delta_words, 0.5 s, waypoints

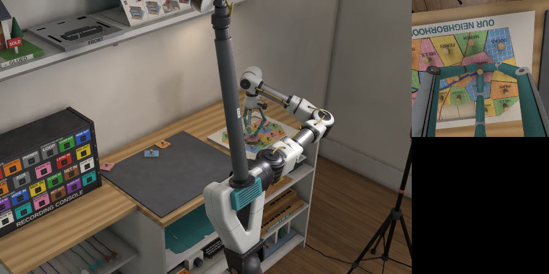R 220 1278 2066, 5 99 -9, -99 3 -15, 8, tips 0 -11 198, 9 5 198, -10 5 198. Base. Camera 1332, 0 53 85, 100 0 0

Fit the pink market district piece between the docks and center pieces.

R left 2 down 14 away 2 tipaway 0 close 8t500505498i491497497m508496498 B500500500
